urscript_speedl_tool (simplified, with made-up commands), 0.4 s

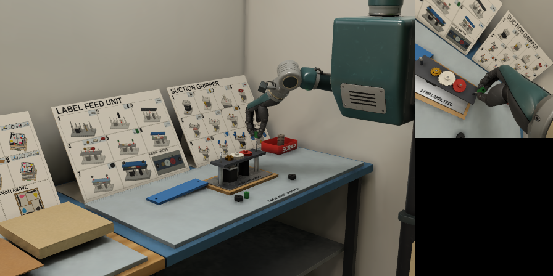R 158 441 1714, -1 100 1, -72 -1 70, 7, tips 16 35 125, 24 57 125, 6 57 126, -10 43 56, -22 42 51. Base. Camera 597, 0 26 97, 100 0 0

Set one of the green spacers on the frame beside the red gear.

speedl(in_tool([0.000, 0.003, 0.008, 0.00, 0.00, 0.00]), a=5)
rq_move(255)
set_thumb([0.000, 0.000, 0.000])
set_index([0.000, 0.000, 0.000])
set_middle([0.000, 0.000, 0.000])
set_ring([0.000, 0.000, 0.000])
set_little([0.000, 0.000, 0.000])
set_base([0.000, 0.000, 0.000])
